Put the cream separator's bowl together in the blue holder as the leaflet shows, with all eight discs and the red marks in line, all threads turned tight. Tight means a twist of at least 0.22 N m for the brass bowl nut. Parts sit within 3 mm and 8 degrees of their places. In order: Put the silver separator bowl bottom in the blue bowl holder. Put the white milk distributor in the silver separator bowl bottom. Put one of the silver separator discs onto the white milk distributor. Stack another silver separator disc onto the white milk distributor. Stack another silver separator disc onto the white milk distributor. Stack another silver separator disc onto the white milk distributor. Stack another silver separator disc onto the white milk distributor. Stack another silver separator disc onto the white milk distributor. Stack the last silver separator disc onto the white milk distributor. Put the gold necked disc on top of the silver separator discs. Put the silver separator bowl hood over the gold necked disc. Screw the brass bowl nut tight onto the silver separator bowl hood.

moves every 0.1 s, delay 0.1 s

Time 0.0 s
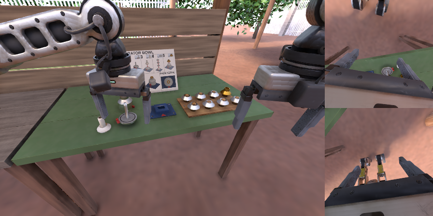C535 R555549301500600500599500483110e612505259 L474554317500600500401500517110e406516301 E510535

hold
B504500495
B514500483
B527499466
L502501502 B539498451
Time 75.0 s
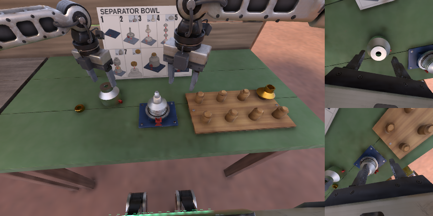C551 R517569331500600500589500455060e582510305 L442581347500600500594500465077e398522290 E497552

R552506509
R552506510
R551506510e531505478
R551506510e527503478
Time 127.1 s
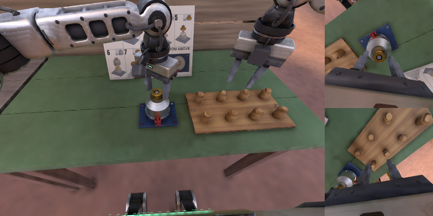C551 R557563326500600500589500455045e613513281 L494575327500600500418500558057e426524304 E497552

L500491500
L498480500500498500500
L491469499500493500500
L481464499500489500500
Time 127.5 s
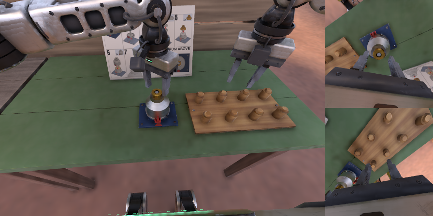C551 R557563326500600500589500455045e613513281 L493567326500600500416500554057e425520303 E497552

L467471498500488500500
L457481496500489500500
L452489496499490500500e458494481
L453493496499491500500
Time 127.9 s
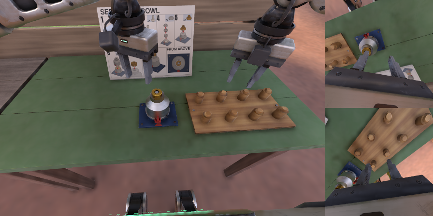C551 R557563326500600500589500455045e613513281 L479558325500600501409500541057e415516300 E497552

L463496497500493500500
L475497498500495501500
L488498499
hold
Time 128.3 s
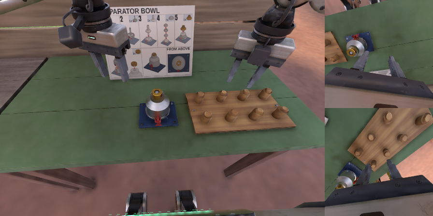C551 R557563326500600500589500455045e613513281 L465556324500600500405500532057e402516292 E497552

hold
hold
hold
hold
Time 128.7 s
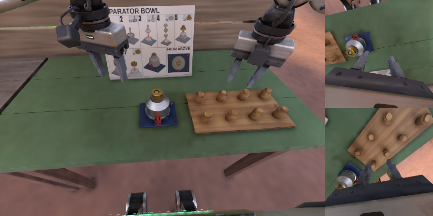C551 R557563326500600500589500455045e613513281 L464556324500600500405500533057e401516292 E497552

hold
hold
hold
hold
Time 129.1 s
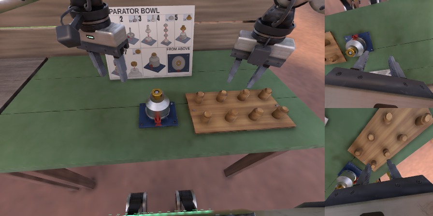C551 R557563326500600500589500455045e613513281 L464556324500600500405500533057e401516292 E497552

done
